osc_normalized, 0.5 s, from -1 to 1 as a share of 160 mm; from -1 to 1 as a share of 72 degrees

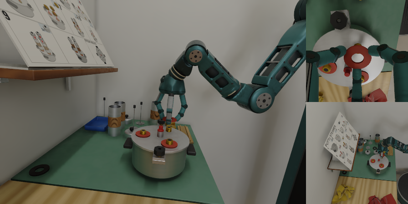R 523 15 159, 0 0 -100, -79 61 0, 45, tips 0 -31 152, 27 16 152, -26 15 152. Base. Camera 576 568 341, 2 -97 -22, -100 -4 7

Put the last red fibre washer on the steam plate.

[-0.004, 0.005, -0.108, 0.000, 0.000, 0.000, 0.58, 0.000, 0.000, 0.000, 0.000, 0.000, 0.000, 0.000, 0.000, 0.000, 0.000, 0.000, 0.000]
